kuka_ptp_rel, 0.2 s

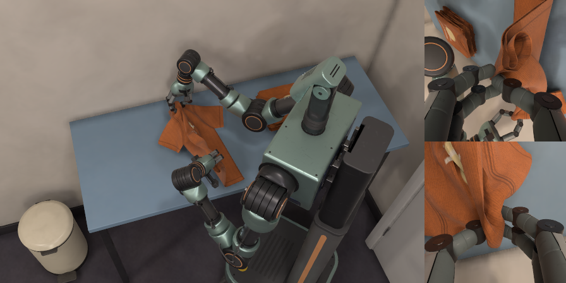R joints 39 -14 83 2 -113 -40, 603 -90 109, 12 23 -97, 64 72 25, 0, tips 0 -7 143, 12 9 146, -12 8 146. L joints 0 9 140 69 -111 -73, 335 70 181, 3 -78 -62, 49 55 -67, 0, tips 0 4 143, 12 -8 145, -12 1 143. Torso joints 671. Base. Camera -104 828 1616, 28 -47 -84, -85 -52 1

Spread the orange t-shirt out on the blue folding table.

R: PTP_REL {A1 -1.20, A2 1.41, A3 5.16, A4 2.81, A5 -0.45, A6 0.44}
L: PTP_REL {A1 0.01, A2 -0.09, A3 0.01, A4 -0.06, A5 -0.08, A6 -0.01}
